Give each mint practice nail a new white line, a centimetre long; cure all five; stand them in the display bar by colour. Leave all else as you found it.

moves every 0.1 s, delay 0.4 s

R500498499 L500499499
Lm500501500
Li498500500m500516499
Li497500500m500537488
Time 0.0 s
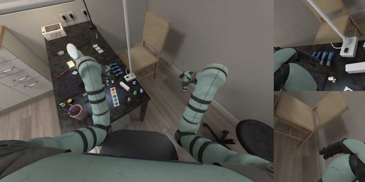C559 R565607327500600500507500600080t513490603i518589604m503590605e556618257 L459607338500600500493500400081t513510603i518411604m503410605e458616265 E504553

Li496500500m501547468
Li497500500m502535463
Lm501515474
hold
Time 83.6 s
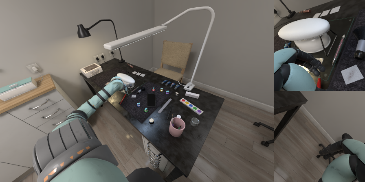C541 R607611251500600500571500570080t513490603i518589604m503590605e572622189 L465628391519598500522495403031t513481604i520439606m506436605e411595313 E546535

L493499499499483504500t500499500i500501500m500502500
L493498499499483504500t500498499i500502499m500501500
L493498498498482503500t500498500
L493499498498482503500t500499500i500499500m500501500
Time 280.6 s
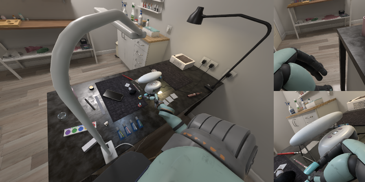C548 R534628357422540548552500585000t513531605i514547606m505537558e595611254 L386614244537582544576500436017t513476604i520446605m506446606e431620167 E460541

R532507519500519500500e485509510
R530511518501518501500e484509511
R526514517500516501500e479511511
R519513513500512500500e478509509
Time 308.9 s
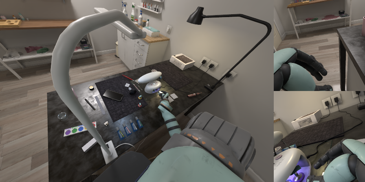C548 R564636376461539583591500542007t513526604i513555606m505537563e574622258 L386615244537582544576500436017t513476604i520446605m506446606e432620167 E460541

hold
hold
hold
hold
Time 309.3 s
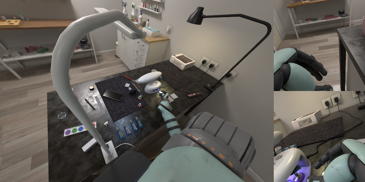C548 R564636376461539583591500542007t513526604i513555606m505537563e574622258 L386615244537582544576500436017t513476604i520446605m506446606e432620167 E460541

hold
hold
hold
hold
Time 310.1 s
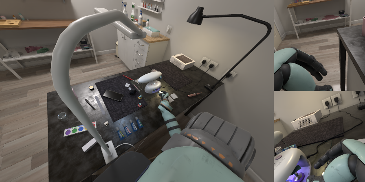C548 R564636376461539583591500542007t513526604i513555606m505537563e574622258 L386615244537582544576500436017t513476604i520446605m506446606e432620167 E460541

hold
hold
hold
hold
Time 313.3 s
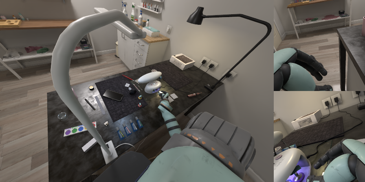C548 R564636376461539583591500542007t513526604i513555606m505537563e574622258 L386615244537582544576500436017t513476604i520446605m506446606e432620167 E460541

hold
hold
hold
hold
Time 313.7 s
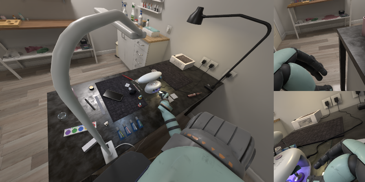C548 R564636376461539583591500542007t513526604i513555606m505537563e574622258 L386615244537582544577500436017t513476604i520446605m506446606e432620167 E460541

hold
hold
hold
hold
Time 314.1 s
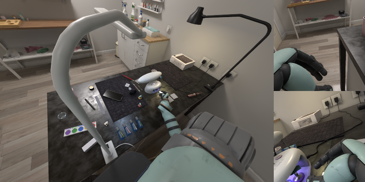C548 R564636376461539583591500542007t513526604i513555606m505537563e574622258 L386615244537582544576500436017t513476604i520446605m506446606e432620167 E460541

hold
hold
hold
hold
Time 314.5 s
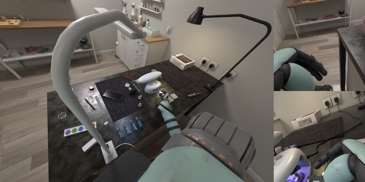C548 R564636376461539583591500542007t513526604i513555606m505537563e574622258 L386615244537582544576500436017t513476604i520446605m506446606e432620167 E460541

hold
hold
hold
hold
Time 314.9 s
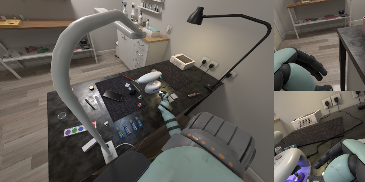C548 R564636376461539583591500542007t513526604i513555606m505537563e574622258 L386615244537582544576500436017t513476604i520446605m506446606e432620167 E460541

hold
hold
hold
hold
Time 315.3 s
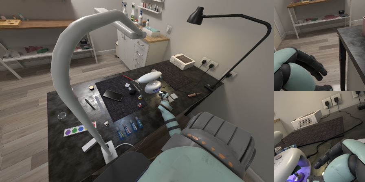C548 R564636376461539583591500542007t513526604i513555606m505537563e574622258 L386615244537582544576500436017t513476604i520446605m506446606e432620167 E460541

hold
hold
hold
hold
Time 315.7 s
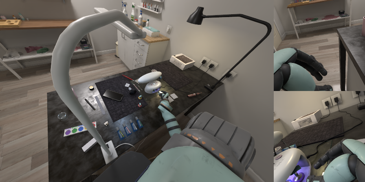C548 R564636376461539583591500542007t513526604i513555606m505537563e574622258 L386615244537582544577500436017t513476604i520446605m506446606e432620167 E460541

hold
hold
hold
hold
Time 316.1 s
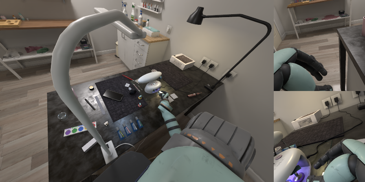C548 R564636376461539583591500542007t513526604i513555606m505537563e574622258 L386615244537582544576500436017t513476604i520446605m506446606e432620167 E460541

hold
hold
hold
hold
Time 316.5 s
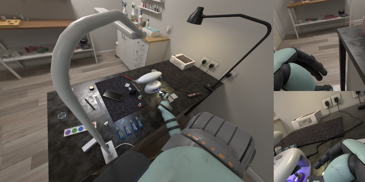C548 R564636376461539583591500542007t513526604i513555606m505537563e574622258 L386615244537582544576500436017t513476604i520446605m506446606e432620167 E460541

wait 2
R498500506
R495501512
R494502514500499500500e499502516
R494501514e500501516
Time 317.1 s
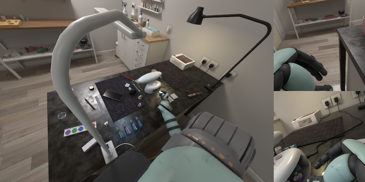C548 R564636376461539583591500542007t513526604i513555606m505537563e574622258 L386615244537582544576500436017t513476604i520446605m506446606e432620167 E460541

R495500512
R495499509
R497499507
R498499505
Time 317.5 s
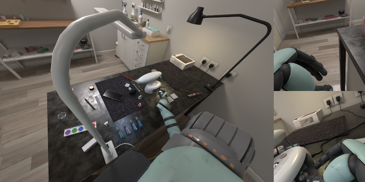C548 R563637380461539583591500543007t513526604i513555606m505537563e573623262 L386615244537582544577500436017t513476604i520446605m506446606e431620167 E460541

hold
hold
hold
Rt500505500i500495500
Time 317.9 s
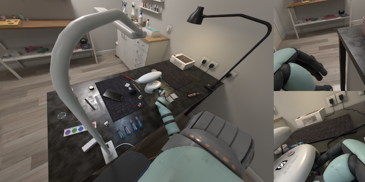C548 R560638385460539583590500543007t513526604i513555606m505537563e572623267 L386614244537582544576500436017t513476604i520446605m506446606e432620167 E460541

hold
Ri500494500
Rt500504500i501494500
Rt500504500i501494499
Rt500503500
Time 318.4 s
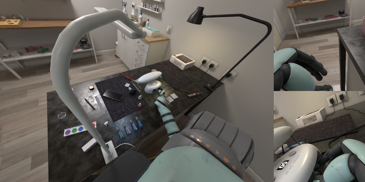C548 R560638386460539583590500543004t513528604i513552606m505537563e572623267 L386614244537582544576500436017t513476604i520446605m506446606e432620167 E460541

Rt501503498i501495498m500500499
Rm500500498
Rm500500497
Rt500503499
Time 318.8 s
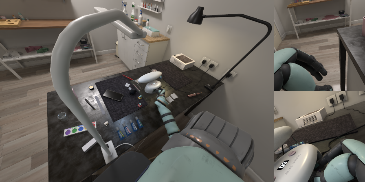C548 R560638386460539583590500543000t513531605i514547606m505537563e572623267 L386614244537582544576500436017t513476604i520446605m506446606e432620167 E460541

hold
hold
R501497499
R501496499
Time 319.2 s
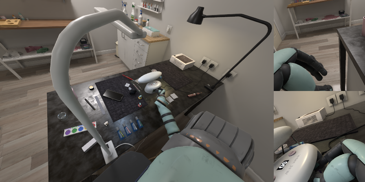C548 R560638386460539583590500543000t513530604i514546606m505537560e572623267 L386614244537582544576500436017t513476604i520446605m506446606e432620167 E460541

R501497498t501504499m500500499
R502498495
R506498488
R507496481
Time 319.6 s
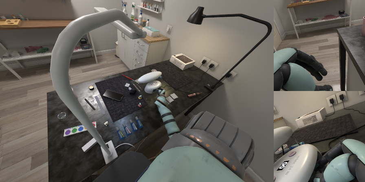C548 R560637386460539583590500543000t513530604i514546605m505537560e572623267 L386614244537582544576500436017t513476604i520446605m506446606e432620167 E460541

R497490475500496500500e513495478
R484486471500491499500e517492477
R471486472500488498500e518491482
R462489474499486498500e517491487
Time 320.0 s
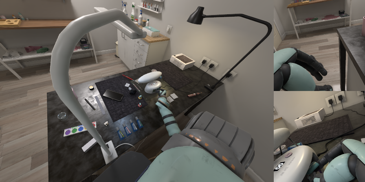C548 R561637382460539583590500543000t513531604i514546606m505537559e573623265 L386614244537582544576500436017t513476604i520446605m506446606e432620167 E460541

R458494475499484499500e513493490
R457497474499484499500e510494491
R457498474500484498500e509495494
R457498474500484498500e509495497
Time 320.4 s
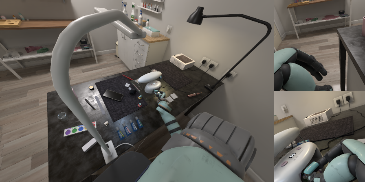C548 R552632370451541577584498555000t513531604i514546606m505537559e579620255 L386614244537582544576500436017t513476604i520446605m506446606e431620167 E460541

R457498474499484499500
R457498474499483499500
R457499475499483498500
R456499475499484498500e505499511
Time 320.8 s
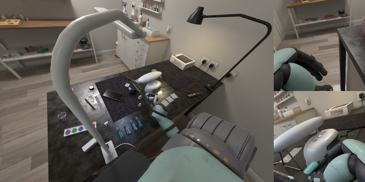C548 R533631359436543563569496572000t513531604i514546606m505537559e583618251 L386614244537582544576500436017t513476604i520446605m506446606e432620167 E460541

R456498475499484499500e504500514
R457498474499483499500e502501516
R457498474499483499500e499503518
R457498475500484498500e496504521
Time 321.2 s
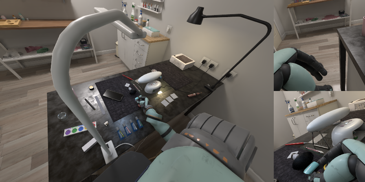C548 R513631347424546546550496586000t513531604i514546606m505537559e584617252 L386615244537582544577500436017t513476604i520446605m506446606e432620167 E460541

R456498475500484498500e493505524
R456499474499484498500e490505525
R456499474499483498500
R456498475499483498500
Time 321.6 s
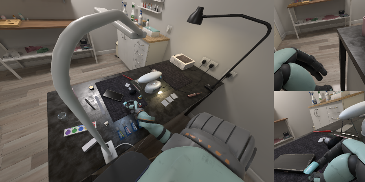C548 R494631335417548527529496596000t513531604i514546606m505537559e584618257 L386614244537582544576500436017t513476604i520446605m506446606e432620167 E460541

R456498475499484498500
R456499475499484498500e477505529
R456498475499484499500e475503532
R456498475499484498500
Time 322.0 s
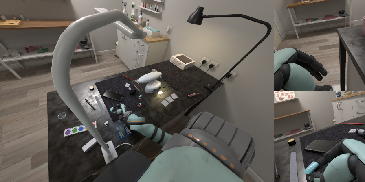C548 R474631324414551507506496600000t513531604i514546606m505537559e579621267 L386615244537582544577500436017t513476604i520446605m506446606e432620167 E460541

R456499474499483498500
R457501475499484498500
R461503478500486498500e468497525
R467504481500488499500
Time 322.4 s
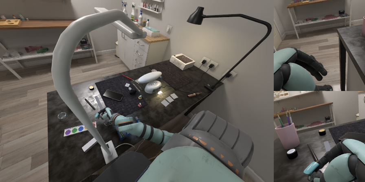C548 R455631312416553487483498598000t513531604i514546606m505537559e568623278 L386614244537582544577500436017t513476604i520446605m506446606e432620167 E460541

R475504486499491499500
R484503490499493499500
R493501495
hold
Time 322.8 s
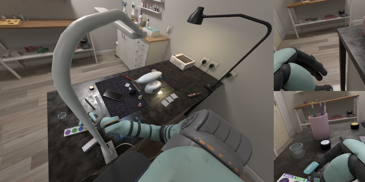C548 R437632301423555469462499592000t513531604i514546606m505537559e554623288 L386614244537582544577500436017t513476604i520446605m506446606e432620167 E460541

R500498500
hold
R499499499501500500500
R492499495502500497500
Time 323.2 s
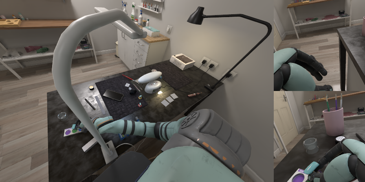C548 R431634297426556462455501589000t513531604i514546606m505537559e547622292 L386614244537582544576500436017t513476604i520446605m506446606e432620167 E460541

R483499491504500494500
R481500489504500493500e473498498
R484500490503500494500e477495504
R489501494502500496500e485495507
R495504497e492496506
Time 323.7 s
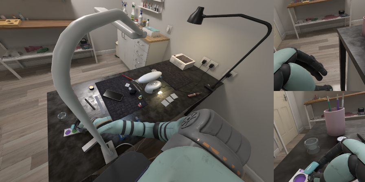C548 R429634296427558463454500589000t513531604i514546606m505537559e545622291 L386614244537582544576500436017t513476604i520446605m506446606e432620167 E460541

R499504499e497498503
R500502499e498499501
R499501499
R498500498
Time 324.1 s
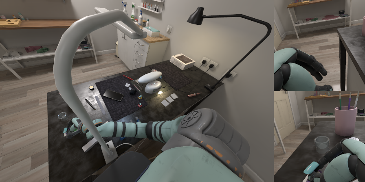C548 R422636293433565466454500589000t513531604i514546606m505537559e535621292 L386615244537582544577500436017t513476604i520446605m506446606e432620167 E460541

R498499498
hold
R500500500499500502500
R501501500498500504500
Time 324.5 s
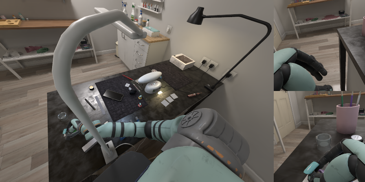C548 R420638292433566466454500589000t513531604i514546606m505537559e534621293 L386615244537582544577500436017t513476604i520446605m506446606e432620167 E460541

R503502500498500505500
R504502501498500505500
R504501502497500505500
R503501502497500505500
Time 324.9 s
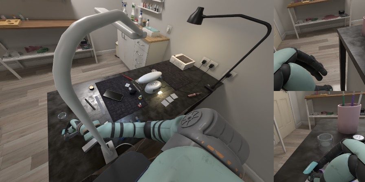C548 R419638292432565465454500589000t513531604i514546605m505537559e534621292 L386615244537582544576500436017t513476604i520446605m506446606e432620167 E460541

R502500500
hold
R501499500
R501499500
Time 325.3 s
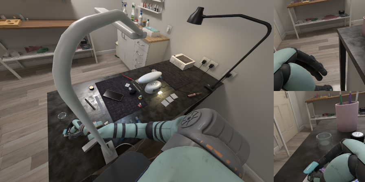C548 R420639292428558463454500589000t513531604i514546605m505537559e537621292 L386615244537582544576500436017t513476604i520446605m506446606e432620167 E460541

Rt501503499i500498499
Rt500501500i500499500
Rt500499500i500501500
Rt500498500i500501500
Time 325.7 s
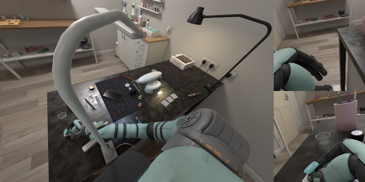C548 R421639292426556462454500589000t513531604i514546605m505537559e538622291 L386615244537582544576500436017t513476604i520446605m506446606e432620167 E460541

Rt500498500i500502500
Rt500497500i500503500
Rt500495500i499507500m500500501
Rt500496500m500500502
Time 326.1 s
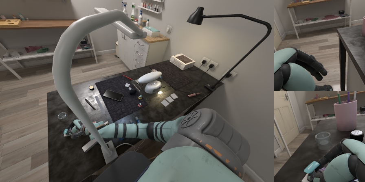C548 R421639292426556462454500589000t513530604i514547606m505537559e538622291 L386615244537582544576500436017t513476604i520446605m506446606e432620167 E460541

hold
Rm500500502
hold
R501498500i499502500m500500502
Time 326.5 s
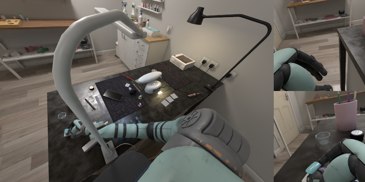C548 R421639292426556462454500589003t513527604i514550606m505537559e538622291 L386615244537582544576500436017t513476604i520446605m506446606e432620167 E460541

Rm500500501
R501497500
R502497501
R507497503i500499500
R514497506
R520494509e518498511
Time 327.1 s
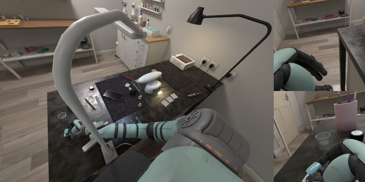C548 R421639292426556462454500589009t513524604i513555605m505537562e538622291 L386615244537582544576500436017t513476604i520446605m506446606e432620167 E460541

R523490511e520496513
R520488510e518496511
R515488507e513497509
R508493503
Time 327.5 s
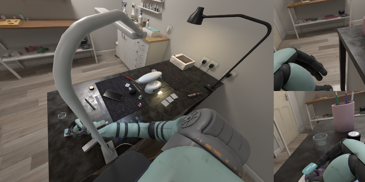C548 R424638294426556462454500589009t513524604i513555605m505537562e541622292 L386615244537582544576500436017t513476604i520446605m506446606e432620167 E460541

R503497501
hold
hold
R512494506500503501500t499501500i500499500
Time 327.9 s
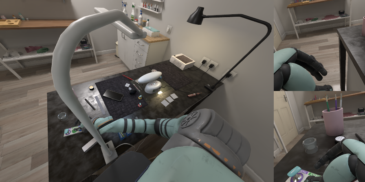C548 R432634298426556462454500589008t513524604i513554605m505537562e548620297 L386614244537582544576500436017t513476604i520446605m506446606e432620167 E460541

R524489513501507502500t500502500i501496499m500500499
R535488518501510502500t499501500i500499500m499500500
R543490522500512503500t500502499i500497499m500500499e537500487
R547494525500513503500t500500501i500501500m500500501e540497485
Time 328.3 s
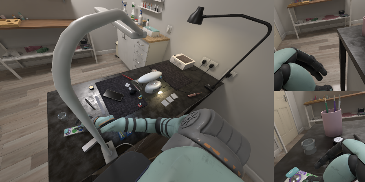C548 R433633299426556463455500589008t513524604i513554605m505537562e549620297 L386614244537582544576500436017t513476604i520446605m506446606e432620167 E460541

R547497526501514503500e539496480
R547498526501514503500t500499501e537495477
R547499525501514503500e535494475
R547500525501515503500e532493474
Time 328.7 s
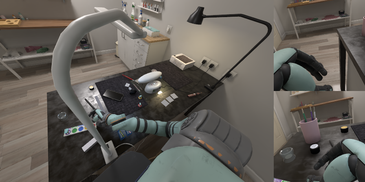C548 R449629308419553475469498595005t513526604i513551605m505537562e562620293 L386614244537582544576500436017t513476604i520446605m506446606e432620167 E460541

R547500526501515503500
R547500526501514503500
R548499525501514503500
R548499525501515503500e519491475
